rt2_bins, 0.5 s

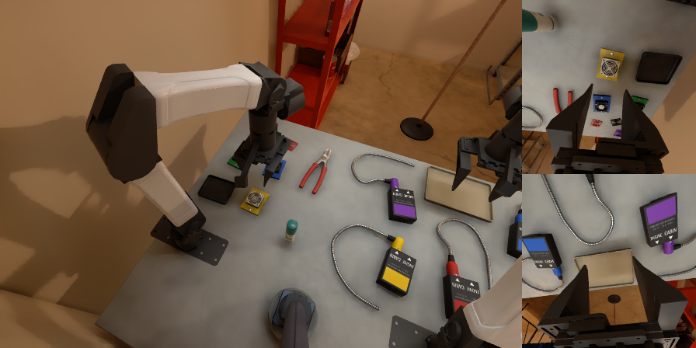R 398 -295 119, -4 -2 -100, -1 100 -2, 75. L 232 191 106, 1 -1 -100, 5 100 -1, 52. Camera -94 30 635, 53 24 -81, 41 -91 0

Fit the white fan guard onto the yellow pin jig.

0 128 128 128 128 128 128 0 124 130 129 130 132 128 78
